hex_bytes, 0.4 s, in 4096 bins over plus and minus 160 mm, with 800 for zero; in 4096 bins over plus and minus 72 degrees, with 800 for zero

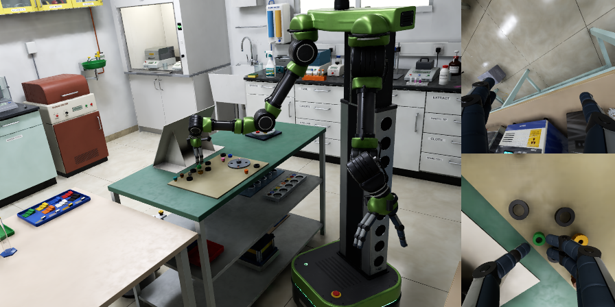R -250 796 1929, 0 100 0, 30 0 -95, 24, tips 0 -21 145, 12 20 146, -12 20 146. L 385 722 983, -12 93 -35, 97 19 16, 126, tips 0 75 145, 12 -74 147, -12 -74 147. Base. Camera 848, -4 37 93, 100 9 0

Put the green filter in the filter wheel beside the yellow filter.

801807893800800800CF8800800800800800800800800800800800800800800800000800800800800800800800800800800800800
